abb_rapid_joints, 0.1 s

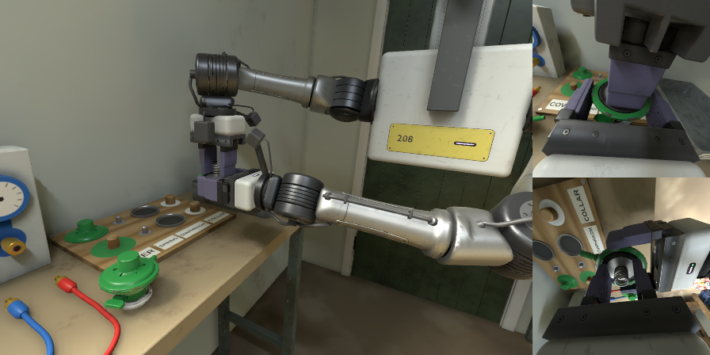R joints 114 66 -115 114 98 -83 42, 456 -357 166, 0 0 -100, -5 100 0, 36. L joints 57 -12 -77 71 114 -13 120, 457 -355 140, 5 -100 0, -100 -5 0, 78. Torso joints 255. Base. Camera 842 -6 294, -82 -51 -27, -53 84 4
T_ROB_R: MoveAbsJ [113.9,66.3,-114.9,114.0,97.6,-83.5,42.3], vmax, fine, tool0;
T_ROB_R: g_MoveTo 35.6;
T_ROB_L: MoveAbsJ [57.3,-11.7,-76.6,70.6,113.7,-12.6,119.7], vmax, fine, tool0;
T_ROB_L: g_MoveTo 78.3;
Set_torso [254.6];
Set_base [0.0,0.0,0.0];

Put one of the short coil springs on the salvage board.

T_ROB_R: g_MoveTo 13.6;
T_ROB_L: MoveAbsJ [57.2,-11.7,-76.5,70.5,113.7,-12.6,119.6], vmax, fine, tool0;
T_ROB_L: g_MoveTo 68.3;
